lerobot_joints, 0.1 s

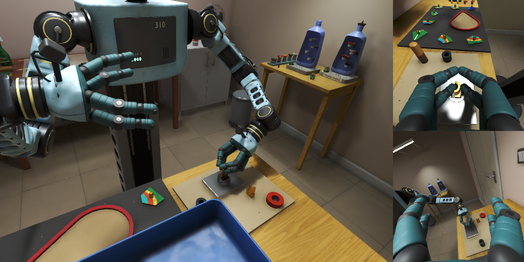R joints 19 27 15 113 113 -90 68, 431 -172 1221, 12 99 -7, 92 -13 -37, 112, tips 19 -66 131, 19 66 131, -19 66 131, -19 -66 131. L joints 16 47 -38 100 98 -60 16, 411 97 889, 0 -82 -58, -100 0 0, 0, tips 19 6 130, 19 -7 130, -19 -11 131, -19 10 131. Torso joints 765. Base. Camera 785 -304 1381, -66 50 -55, 58 81 5
{"right_j1.pos": 19.3, "right_j2.pos": 27.1, "right_j3.pos": 14.7, "right_j4.pos": 113.1, "right_j5.pos": 112.9, "right_j6.pos": -90.0, "right_j7.pos": 68.0, "right_grip.pos": 100, "right_thumb_x.pos": 18.6, "right_thumb_y.pos": -65.9, "right_thumb_z.pos": 131.2, "right_index_x.pos": 18.6, "right_index_y.pos": 65.7, "right_index_z.pos": 131.2, "right_middle_x.pos": -18.6, "right_middle_y.pos": 65.7, "right_middle_z.pos": 131.2, "right_ring_x.pos": -18.6, "right_ring_y.pos": -65.7, "right_ring_z.pos": 131.2, "left_j1.pos": 15.6, "left_j2.pos": 46.7, "left_j3.pos": -37.8, "left_j4.pos": 100.1, "left_j5.pos": 98.4, "left_j6.pos": -60.2, "left_j7.pos": 15.6, "left_grip.pos": 0, "left_thumb_x.pos": 18.6, "left_thumb_y.pos": 6.3, "left_thumb_z.pos": 130.2, "left_index_x.pos": 18.6, "left_index_y.pos": -6.9, "left_index_z.pos": 130.2, "left_middle_x.pos": -18.6, "left_middle_y.pos": -11.0, "left_middle_z.pos": 130.5, "left_ring_x.pos": -18.6, "left_ring_y.pos": 10.4, "left_ring_z.pos": 130.7, "t1.pos": 764.6, "forward.pos": 0.0, "left.pos": 0.0, "turn_left.pos": 0.0}

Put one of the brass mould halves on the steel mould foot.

{"right_j1.pos": 19.3, "right_j2.pos": 27.1, "right_j3.pos": 14.7, "right_j4.pos": 113.1, "right_j5.pos": 112.9, "right_j6.pos": -90.0, "right_j7.pos": 68.0, "right_grip.pos": 100, "right_thumb_x.pos": 18.6, "right_thumb_y.pos": -65.8, "right_thumb_z.pos": 131.2, "right_index_x.pos": 18.6, "right_index_y.pos": 65.7, "right_index_z.pos": 131.2, "right_middle_x.pos": -18.6, "right_middle_y.pos": 65.7, "right_middle_z.pos": 131.2, "right_ring_x.pos": -18.6, "right_ring_y.pos": -65.7, "right_ring_z.pos": 131.2, "left_j1.pos": 14.9, "left_j2.pos": 46.5, "left_j3.pos": -37.9, "left_j4.pos": 99.5, "left_j5.pos": 98.3, "left_j6.pos": -59.8, "left_j7.pos": 14.4, "left_grip.pos": 0, "left_thumb_x.pos": 18.6, "left_thumb_y.pos": 4.5, "left_thumb_z.pos": 129.5, "left_index_x.pos": 18.6, "left_index_y.pos": -4.0, "left_index_z.pos": 128.9, "left_middle_x.pos": -18.6, "left_middle_y.pos": -7.2, "left_middle_z.pos": 129.2, "left_ring_x.pos": -18.6, "left_ring_y.pos": 6.3, "left_ring_z.pos": 129.2, "t1.pos": 764.7, "forward.pos": 0.0, "left.pos": 0.0, "turn_left.pos": 0.0}
